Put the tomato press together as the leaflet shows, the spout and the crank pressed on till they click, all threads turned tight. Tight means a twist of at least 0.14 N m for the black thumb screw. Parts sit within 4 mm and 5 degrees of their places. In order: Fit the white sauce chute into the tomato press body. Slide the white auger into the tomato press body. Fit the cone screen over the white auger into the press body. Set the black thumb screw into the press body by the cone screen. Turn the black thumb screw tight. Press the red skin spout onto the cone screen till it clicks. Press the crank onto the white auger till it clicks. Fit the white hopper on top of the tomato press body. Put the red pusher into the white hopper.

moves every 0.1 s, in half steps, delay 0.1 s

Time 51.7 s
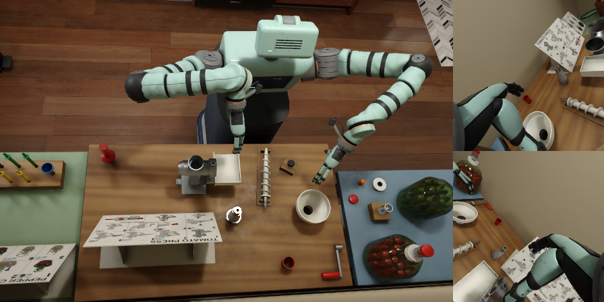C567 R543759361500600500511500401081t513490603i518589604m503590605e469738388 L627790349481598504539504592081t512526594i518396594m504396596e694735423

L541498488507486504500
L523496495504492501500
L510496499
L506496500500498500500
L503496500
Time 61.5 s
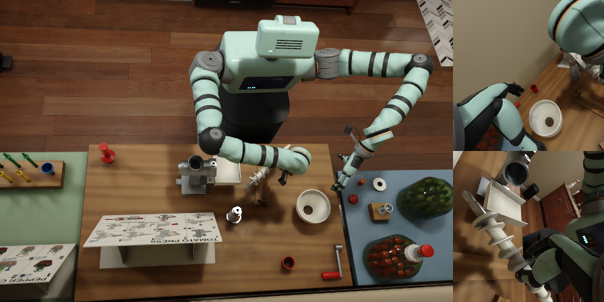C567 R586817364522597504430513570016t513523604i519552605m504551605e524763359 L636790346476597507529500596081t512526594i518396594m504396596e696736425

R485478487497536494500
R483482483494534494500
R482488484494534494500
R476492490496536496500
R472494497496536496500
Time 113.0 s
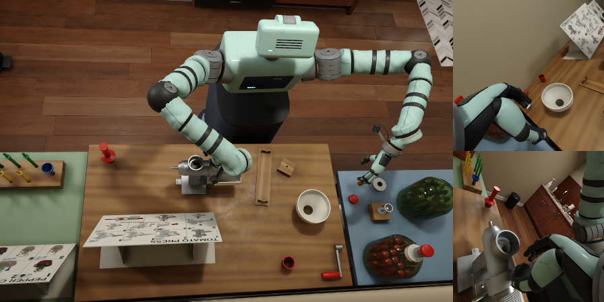C567 R527798356500600500444500583044t512508605i518564605m504564606e486733378 L661790348476597507528500596052t513493604i517428605m504429605e703746437

R478496515t501510500
R483496522t501513500
R491496525t498515499
R501496527t495516499
R512496524t492512498
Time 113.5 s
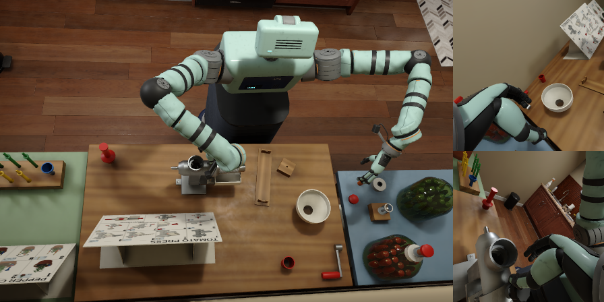C567 R522797360500600500445500583038t520514605i518564605m504564606e481733381 L661790348476597507528500596052t513493604i517428605m504429605e703746437

R521496519t490507499
R524498508t492501499
R523500498t496497500
R516500490t499493501
R510498485t501490502
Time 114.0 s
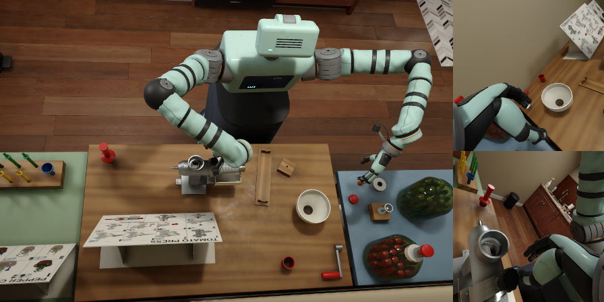C567 R528797362500600500444500583026t508526602i518564605m504564606e484733379 L661790349476597507528500596052t513493604i517428605m504429605e703746437

R503498480t503488502
R495500477t505487502
R485500478t508487502
R478500483t512491502
R472500494t513497501
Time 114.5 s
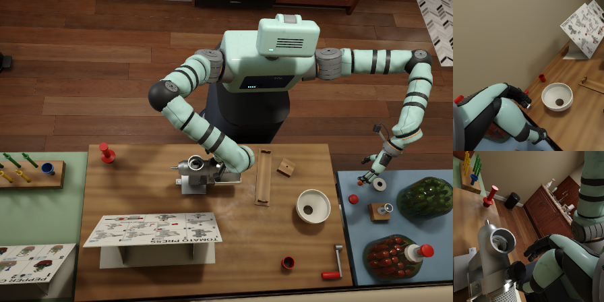C567 R528797357500600500444500583044t508508605i518564605m504564606e486733378 L662790349476597507528500596052t513493604i517428605m504429605e703746437

R472498505t510502500
R478496515t506505500
R487496521t502506500
R497496523t499507500
R502496523t496507500
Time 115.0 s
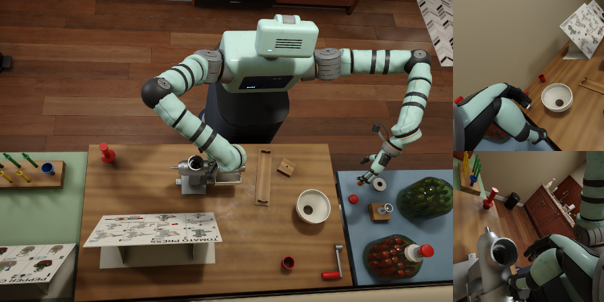C567 R523797359500600500444500583042t521510605i518564605m504564606e482733380 L661790349476597507528500596052t513493604i517428605m504429605e703746437

R509498521t494507499
R517498517t490506499
R524498510t488503500
R527498502t488498500
R523498489t488493501e526496486
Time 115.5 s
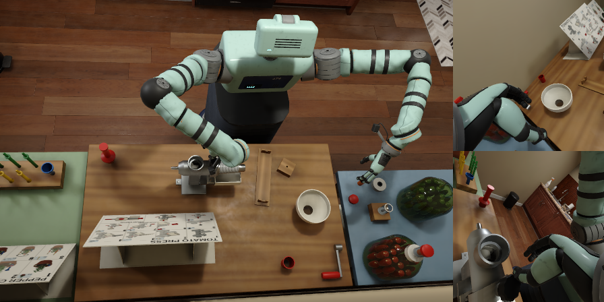C567 R526797363500600500445500583027t516525603i518564605m504564606e483733380 L661790349476597507528500596052t513493604i517428605m504429605e703746437

R516500482t491489501e527494488
R506500477t495486502e520498489
R498500477t500485502
R495500486t504487502
Rt508491501
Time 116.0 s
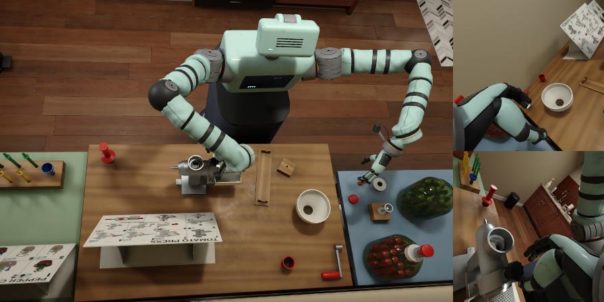C567 R529797358500600500444500583040t504512604i518564605m504564606e487732378 L661790349476597507528500596052t513493604i517428605m504429605e703745437

Rt508496501
Rt508500500
R496498501t506503500
R490498496t506505500
R482498493t505507500
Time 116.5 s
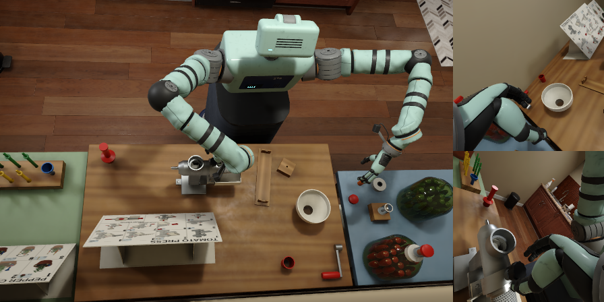C567 R528797357500600500444500583045t511507604i518564605m504564606e486732378 L661790349476597507528500596052t513493604i517428605m504429605e703746437

R476498498t505508500
R474498505t504510500
R477498514t503512500
R484496521t501513499
R492496524t498513499
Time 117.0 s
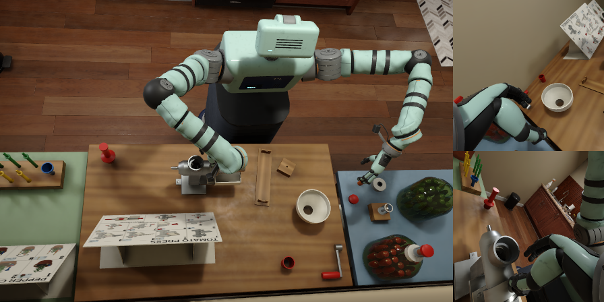C567 R523797358500600500444500583040t519512605i518564605m504564606e482732381 L661790348476597507528500596052t513493604i517428605m504429605e703746437

R502496526t495510499
R512498521t493507499
R518498516t493502500
R520498506t494498500
R520498498t496495500
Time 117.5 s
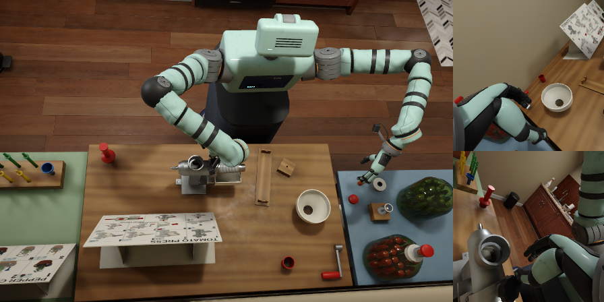C567 R526797363500600500444500583027t513525603i518564605m504564606e483732380 L661790349476597507528500596052t513493604i517428605m504429605e703745437

R517498492t497492501
R513500485t498489502
R505500479t499486502
R496500476t502484502
R488500479t506484502
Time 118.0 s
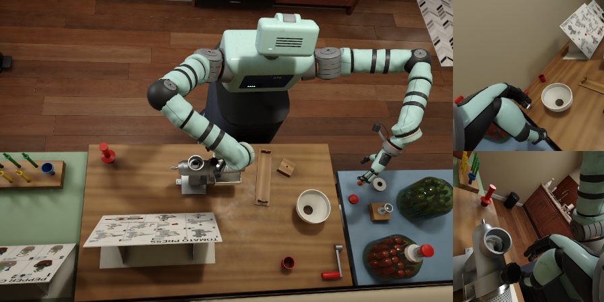C567 R529797360500600500444500583029t505523603i518564605m504564606e486732378 L661790349476597507528500596052t513493604i517428605m504429605e703745437

R478500483t511487502
R473500492t512494501
R473498504t511500501
R478496515t507504500
R487496521t503506500
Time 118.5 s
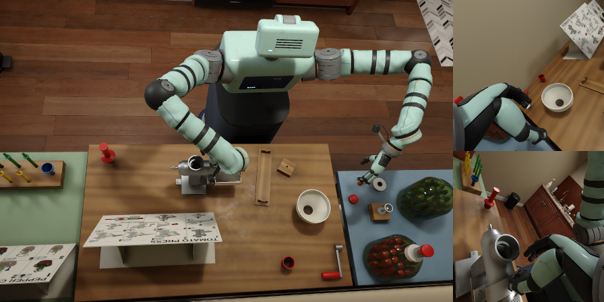C567 R524798357501600500444500583047t516505605i518564605m504564606e484732379 L661790348476597507528500596052t513493604i517428605m504429605e703746437

R494496523t500508500
R500498523t497510500
R509498521t495511500
R518496519t493510500
R524496510t490507500
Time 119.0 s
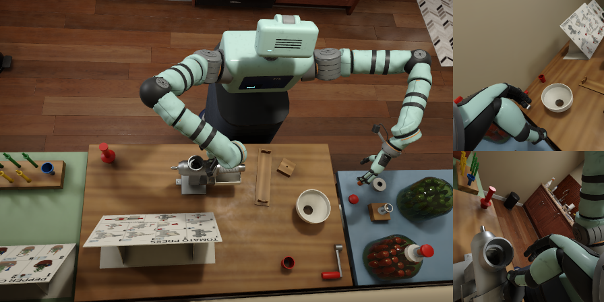C567 R523797361500600500445500583037t526515604i518564605m504564606e481732381 L660790348476597507528500596052t513493604i517428605m504429605e703746437

R527498502t488502500
R524498493t486496500
R517498483t486491500
R508498476t488486501
R499498476t494482502
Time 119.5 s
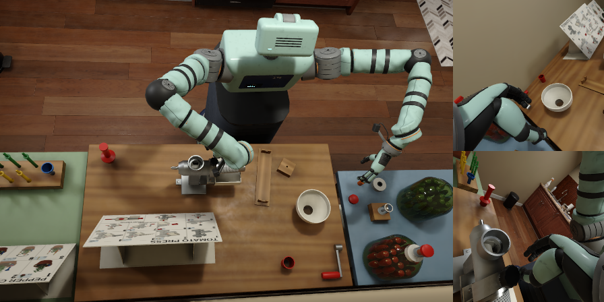C567 R529797360500600500444500583025t505527601i518564605m504564606e486732378 L661790349476597507528500596052t513493604i517428605m504429605e703745437

R489500480t500482503
R482500484t506484502
R476500492t511489502
R474500502t513495502
R477500511t513502502
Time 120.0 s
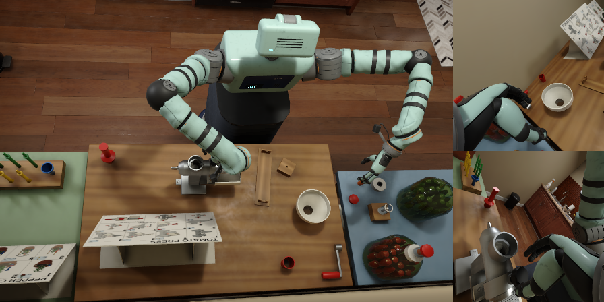C567 R525797357501600500444500583050t506502604i518564605m504564606e484732379 L661790348476597507528500596052t513493604i517428605m504429605e703745437

R481500518t511508501
R490498524t508513501
R499498525t504517500
R508498523t498518500
R517498520t496517499
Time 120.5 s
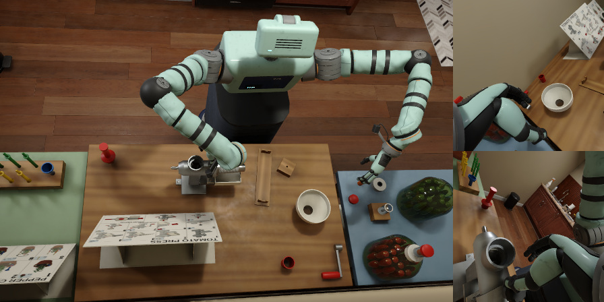C567 R523797361500600500445500583045t524507604i518564605m504564606e481732381 L661790348476597507528500596052t513493604i517428605m504429605e703746437

R522498512t493512499
R525498503t489506500
R523498492t489500501
R517498483t487494501
R507498479t487488502
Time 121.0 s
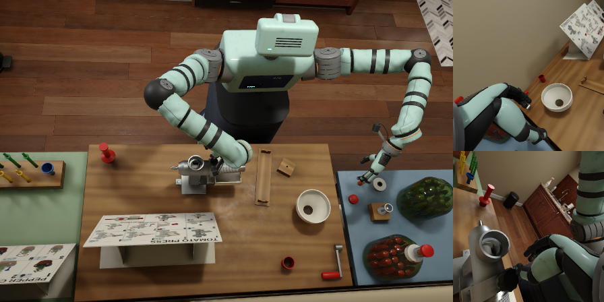C567 R528797362500600500445500583020t518532601i518564605m504564606e484733379 L661790349476597507528500596052t513493604i517428605m504429605e703745437

R500498477t489482503
R492498477t495477504
R485498481t502475504
R479500487t506472504
R476504492t510472504
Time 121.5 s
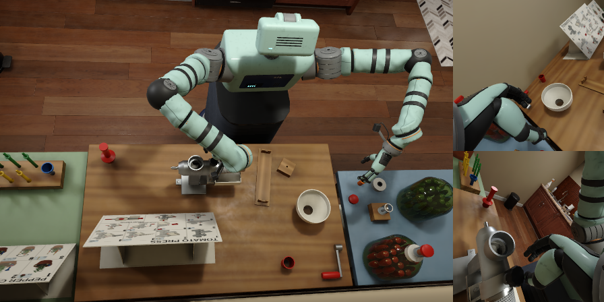C567 R526797358500600501444500583026t496526601i518564605m504564606e485732379 L661790349476597507528500596052t513493604i517428605m504429605e703745437

R476504498499502501500t518473503
R480504505t523475503
R487504510t529478503
R494504508t533482502
R501504507t533487501
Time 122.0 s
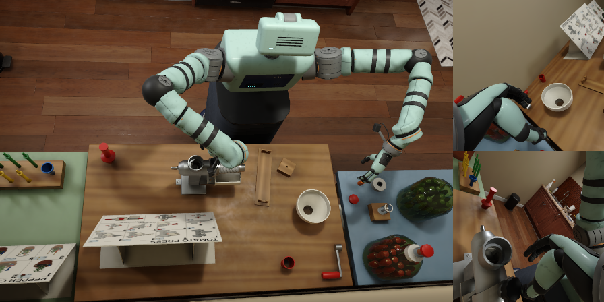C567 R524796362501600500443500582043t497509602i518564605m504564606e481732381 L661790349476597507528500596052t513493604i517428605m504429605e703745436

R507506504t534491500
R511506497t531494500
R514506489t528496500
R512506480t524496499
R506506475t521495499e524498488
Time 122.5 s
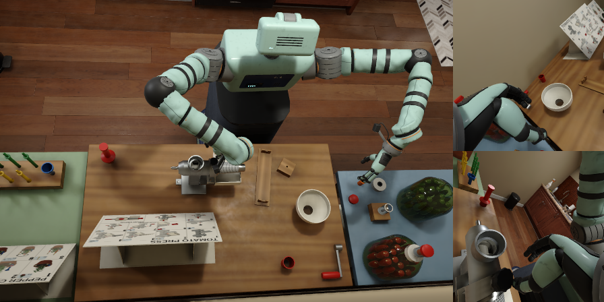C567 R528796363500600500443500582040t512512604i518564605m504564606e483732380 L661790349476597507528500596052t513493604i517428605m504429605e703745436

R498506472
R492504469
R492506460t521486500
R497508456t513491502i500497500m500496500
R495510469t505501501i500495500m500494499
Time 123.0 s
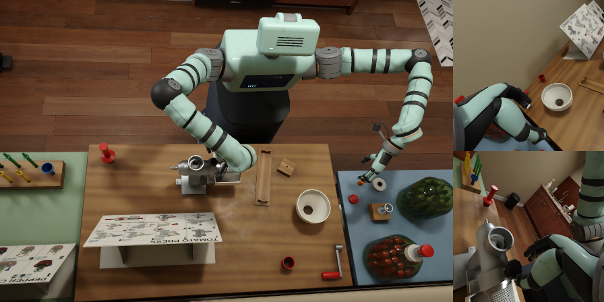C567 R530797357500600500444500583041t519511604i518564605m504564606e488732377 L661790349476597507528500596052t513493604i517428605m504429605e703746436

R497502491t490501500i500495500
Rt490499500i500495500m500494500
Ri500495500m500499500
Ri499495500
Rt499505499i499498499m500499499
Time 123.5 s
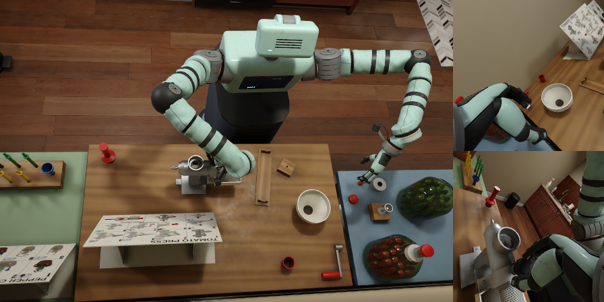C567 R530798354500600500444500583035t513511605i518557606m504559605e489732376 L661790349476597507528500596052t513493604i517428605m504429605e703746437

Rt500513499i499494498m500496499
Rt501521496i499488496m500493498
Rt502523494i499484495m500492497
hold
Rt502520494i500483495m500490497
R500498503500504500500
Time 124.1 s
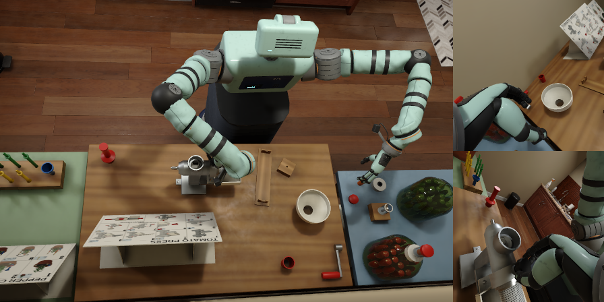C567 R529798354500600500444500583023t513521604i517557605m503556605e489733376 L661790349476597507528500596052t513493604i517428605m504429605e703746437

R500498503500526500500
R500498500499550499500
R500498500499560499500
R501498501500558500500
R501498501500536500500
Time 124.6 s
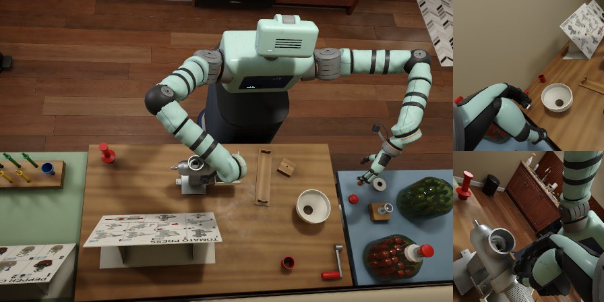C567 R529798354500600500478500597022t508521603i520555605m503556605e485736376 L661790349476597507528500596052t513493604i517428605m504429605e703746437

Rt509520494
R503496500500504500500
Rt512520494
R503498500t509515496i498489496m500492497
Rt503505499i499496499m500497499
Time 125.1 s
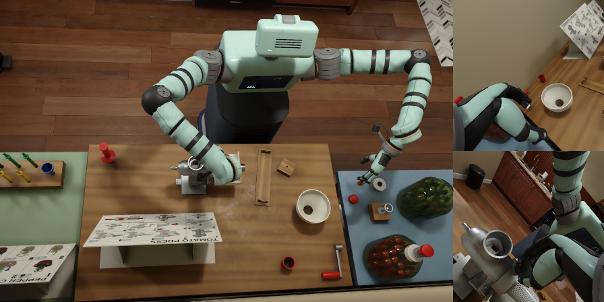C567 R529798354499600500488500599022t508521603i520554605m503556605e482738377 L661790349476597507528500596052t513493604i517428605m504429605e703746437

Rt499500500i500501500m500501500
Rt499499500i500501500m500501500
Rt500498500i500501500m500501500
Rt500497500i500501500m500502500
Rt501495500i499506500m500505500
Rt503496501i498506500
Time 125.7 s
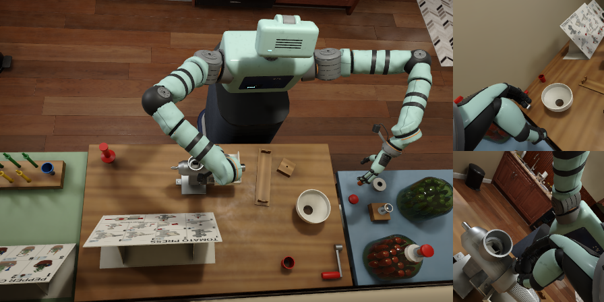C567 R529798354499600500488500599027t507519603i521558606m503559606e482738377 L661790349476597507528500596052t513493604i517428605m504429605e703746437

Rt504498501i497506500
Rt504499501i498502500m500501500
R499494504t503498501i499502500m500502500
R497474503499500499500t502498500
R493452498497500497500
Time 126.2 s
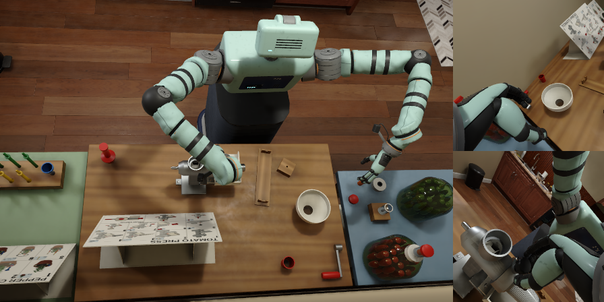C567 R529797354500600500488500599038t512514605i518564606m503564606e482737378 L661790349476597507528500596052t513493604i517428605m504429605e703746437

R475444483492500489500
R453448462483500480500
R436458451479500478500
R430466445479500478500
R430470442478498477500
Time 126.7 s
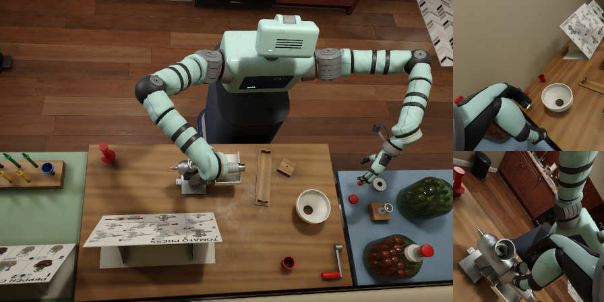C567 R521785346513599489490512599040t512513604i518565606m503565606e476735384 L661790349476597507528500596052t513493604i517428605m504429605e703746437

R432474443479500478500
R440480452482500481500
R451484461483500486500
R467488474487500490500
R479492484493500493500
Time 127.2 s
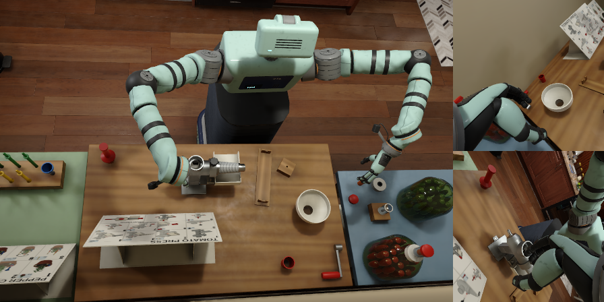C567 R505779331532591473493531595040t512513604i518565606m503565606e470736388 L661790349476597507528500596052t513493604i517428605m504429605e703746437

R489494491
R494496497
R497498500497500500500
R497496500e504496499
R496496501499500499500e506494497
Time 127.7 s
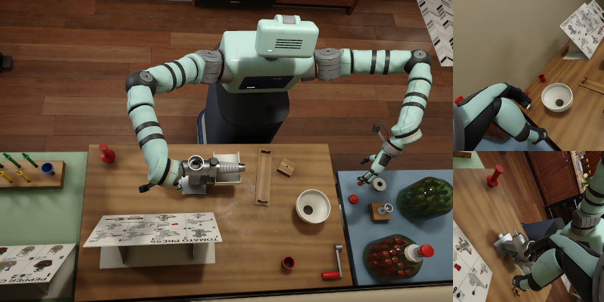C567 R502778328535589469495535594040t512513604i518565606m503565606e469737388 L661790349476597507528500596052t513493604i517428605m504429605e703746437

R497496500
R497498500
hold
hold
hold
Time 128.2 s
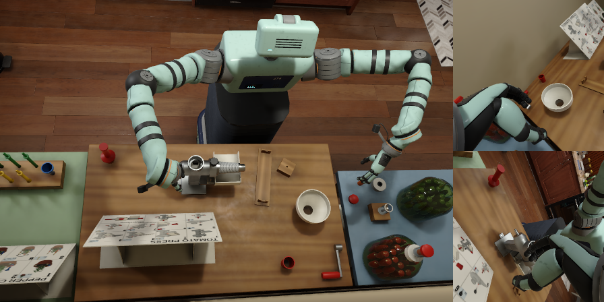C567 R501778327535588469495535594040t512513604i518565606m503565606e470736388 L661790349476597507528500596052t513493604i517428605m504429605e703746437

hold
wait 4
R501504501e500514492 L499504501e502512493
R503520500e495540486 L500522500501500499500e507542487
R501540499501500499500e488566481 L500540497503500500500e510570485
R500550497e485580481 L500548497e512580486
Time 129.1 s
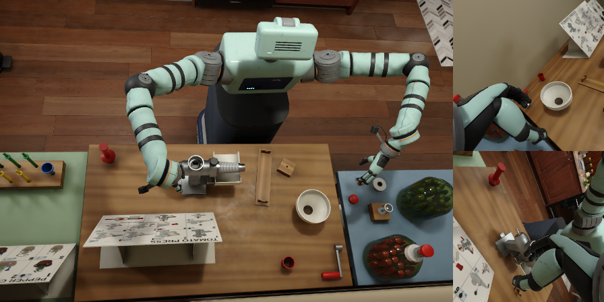C567 R501783327535588469495535594040t512513604i518565606m503565606e468744387 L661796348477597508528499596052t513493604i517428605m504429605e705754435

R499548499e483580483 L500546500e511576492
R500536506e486572486 L500536506e509566495
R500520511e489560488 L498520510497500500500e504554496
R500502511497500500500e495536491 L497500508e503530497
R498492507e500512494 L498490507e503510494
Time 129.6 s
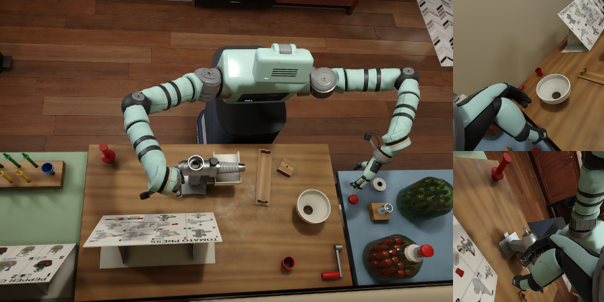C567 R501793327535588469495535594040t512513604i518565606m503565606e464760384 L661806348477597508528499596052t513493604i517428605m504429605e706769435

hold
hold
L499500499
hold
L499500496
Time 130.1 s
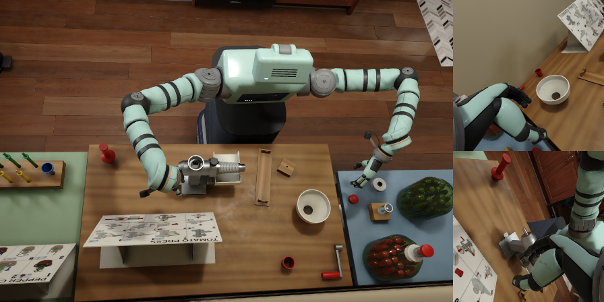C567 R501792327536588468495536593040t512513604i518565606m503565606e463762384 L661804349476597508528499596052t513493604i517428605m504429605e707770435

L496504487500500506500
L492514472500500511500e499510465
L488524453503502514500e497512448
L481532437504502516500e490510429
L476540426504502513500e483508419
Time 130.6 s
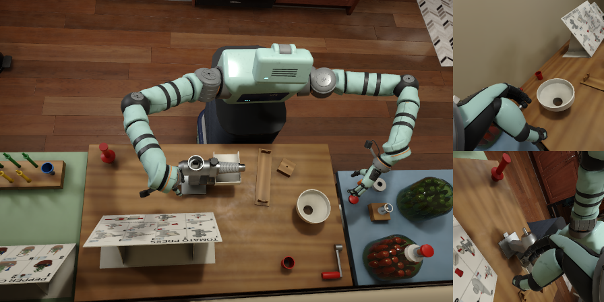C567 R501792327536588468495536593040t512513604i518565606m503565606e463762384 L658809340468594510529500596052t513493604i517428605m504429605e706772429

L475542422503502506500e473500412
L480542422501500499500e462484412
L490534423499496490500e455472418
L499522429495496483500e450466428
L508510439491496479500e453466442
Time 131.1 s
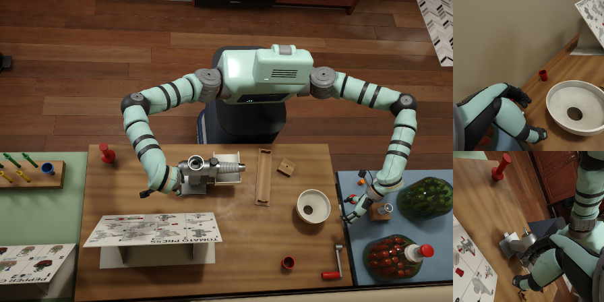C567 R501792327536588468495536593040t512513604i518565606m503565606e463762384 L654820318468594512530498596052t513493604i517428605m504429605e699769407

L517498451489496480500e460470458
L516492465490496484500e468476470
L509492483e481486483
L503494497499498496500e490496490
hold
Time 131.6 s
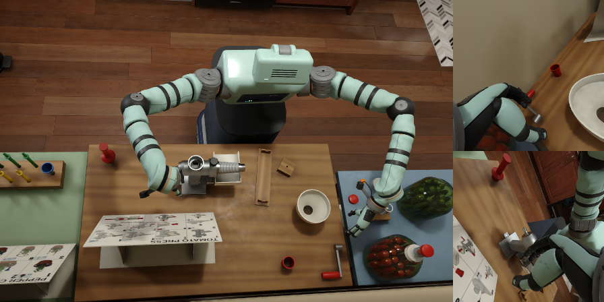C567 R501792327536588468495536593040t512513604i518565606m503565606e463762385 L657820308480598506527500596052t513493604i517428605m504429605e690761398

L500500503
hold
L494498500t500504500i500497500m500496500
L479502490499500499500t500505500i500495500m500494500
L459506478499498496500e475508466
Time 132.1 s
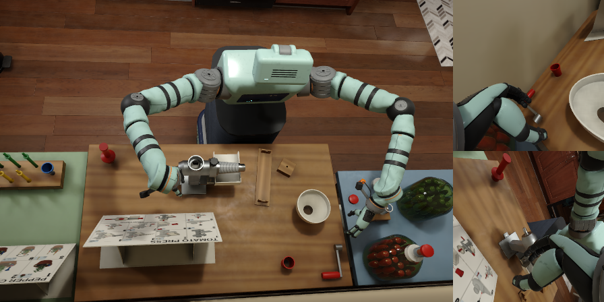C567 R501792327536588468495536593040t512513604i518565606m503565606e463762384 L656821307481598506527499596055t513495604i517427605m504427605e689761397

L438512465497498494500
L423516455496498493500
L416518450497496491500
L413518450496496490500
L413520450496496490500e408510439
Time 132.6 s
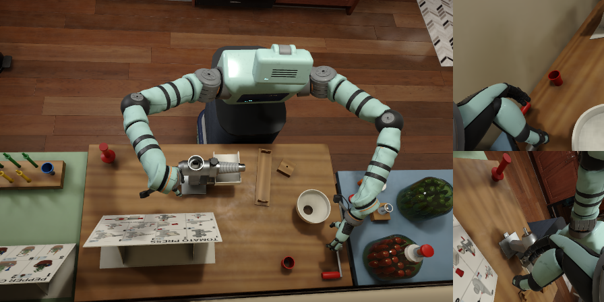C567 R501792327536588468495535593040t512513604i518565606m503565606e463762384 L637825295488599504524499597062t513498604i517423605m504423605e677762384

L415520449496496490500e404520443
L415520449495496491500e403534446
L417522452496498493500e402544453
L427524459496498493500
R503496503 L438520465496496493500
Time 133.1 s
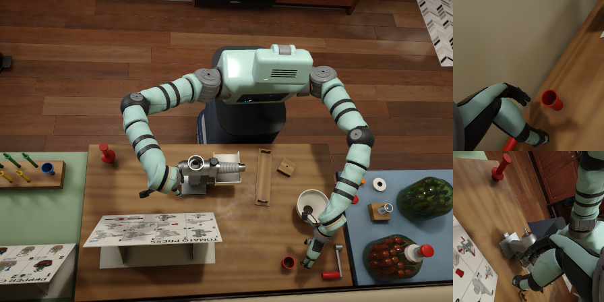C567 R501792327536588469495535593040t512513604i518565606m503565606e463762385 L613833279497600501522500598062t513498604i517423605m504423605e647770368

L458518477
L473512487497500497500
L489506494
L499502501
L500502503
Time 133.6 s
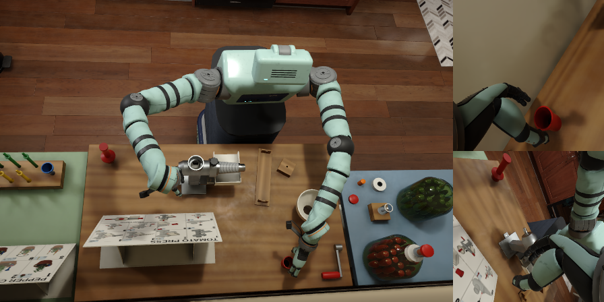C567 R501792327536588468495536593040t512513604i518565606m503565606e463762385 L606837275500600500521500598062t513498604i517423605m504423605e638777365

L500500503
L500500503
L500500503499498499500
hold
hold
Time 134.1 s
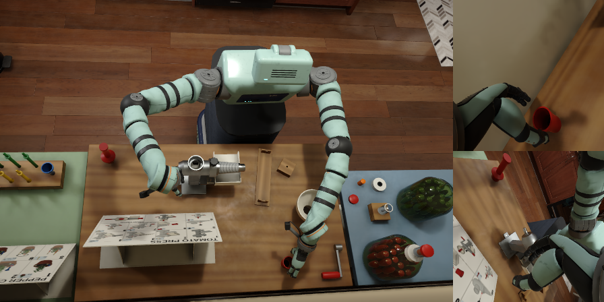C567 R501792327536588469495535593040t512513604i518565606m503565606e463762385 L605838274500600500520500598062t513498604i517423605m504423605e637778365

hold
hold
hold
L503496509
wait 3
L501520504
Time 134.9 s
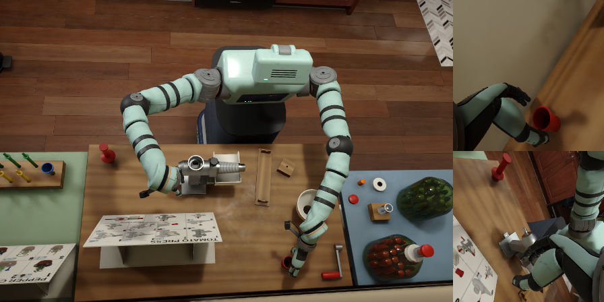C567 R501792327536588468495536593040t512513604i518565606m503565606e463762385 L605838275501600499520500598062t513498604i517423605m504423605e637777365

L501542504500500503500
L501548504
L503544506
L501534507500500500500
L500522506
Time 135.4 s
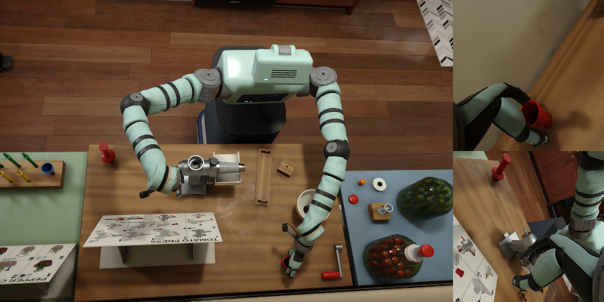C567 R501792327536588469495535593040t512513604i518565606m503565606e463762384 L605848275499600500520500598062t513498604i517423605m504423605e637784364

L500510506
hold
L503496506
Lt500497500i500503500m500503500
Lt500495500i500505500m500505500
Lt500495500i500505500
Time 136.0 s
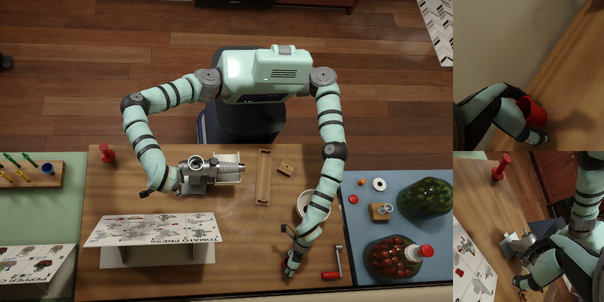C567 R501792327536588468495535593040t512513604i518565606m503565606e463762385 L605852275499600500520500598058t513496604i517426605m504425605e636786364

Lt500495500i500505500m500505500
Lt500495500i500505500m500505500
Lt500495500i500505500m500505500
Lt500496500i500505500m500505500
Lt500496500i500505500m500505500
